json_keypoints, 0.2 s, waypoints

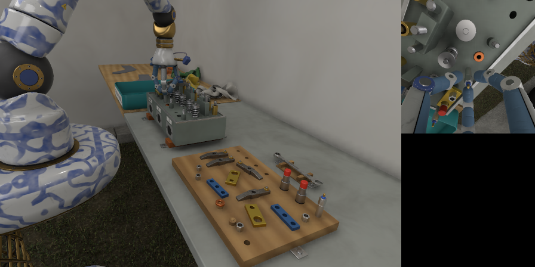R 440 286 121, 0 0 -100, -100 -10 0, 21, tips 0 -18 146, 16 10 146, -17 9 147. Base. Camera 163 -577 354, 41 82 -41, 90 -43 4
{"arm": {"points": [440.5, 286.0, 241.1, 460.9, 288.0, 121.1, 419.8, 284.0, 121.2], "thumb": [0.0, -18.1, 146.4], "index": [16.4, 9.6, 146.3], "middle": [-16.5, 9.3, 146.6]}, "base": [0.0, 0.0, 0.000]}

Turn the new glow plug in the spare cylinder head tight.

{"arm": {"points": [440.4, 285.9, 241.1, 456.3, 287.5, 121.1, 424.1, 284.4, 121.2], "thumb": [0.0, -13.1, 146.4], "index": [12.4, 7.6, 146.3], "middle": [-12.5, 7.3, 146.6]}, "base": [-0.1, 0.1, 0.000]}
